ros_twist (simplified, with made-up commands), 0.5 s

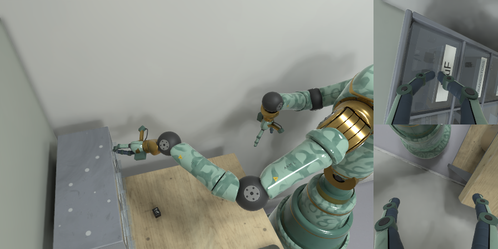R 279 86 98, -3 0 -100, 0 100 0, 83, tips 0 -50 96, 0 49 97. L 483 568 230, 73 57 -37, -9 -46 -88, 0, tips 0 6 96, 0 -5 97. Camera -62 791 893, 52 -48 -71, -68 -74 0

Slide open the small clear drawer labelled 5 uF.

right_twist: {linear: {x: 0.000, y: 0.000, z: 0.000}, angular: {x: 0.00, y: 0.00, z: 0.00}}
right_gripper: {position: 0.083}
right_thumb: {thumb_x: 0.000, thumb_y: 0.000, thumb_z: 0.000}
right_index: {index_x: 0.000, index_y: 0.000, index_z: 0.000}
left_twist: {linear: {x: -0.010, y: -0.018, z: 0.000}, angular: {x: 0.00, y: 0.00, z: 0.00}}
left_gripper: {position: 0.000}
left_thumb: {thumb_x: 0.000, thumb_y: -0.021, thumb_z: -0.023}
left_index: {index_x: 0.000, index_y: 0.026, index_z: -0.038}
